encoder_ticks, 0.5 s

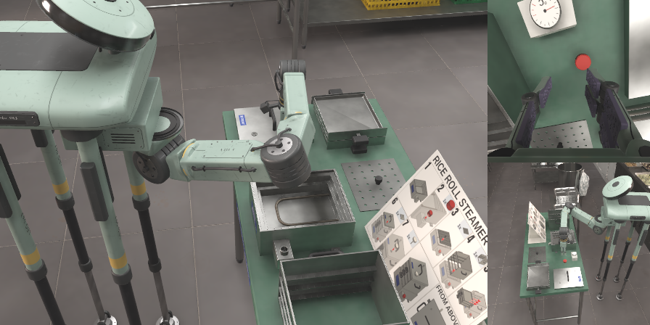R joints 30 107 -80 121 -70 89 -83, 560 217 110, 0 -1 -100, 8 100 -1, 50. Torso joints 618. Base. Camera 498 -1045 1125, -4 75 -65, 100 5 -1
2392,3270,1133,3423,1252,3065,1099,50,618,0,0,2048

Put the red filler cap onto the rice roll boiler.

2333,3254,1082,3419,1210,3030,1144,50,618,0,0,2048
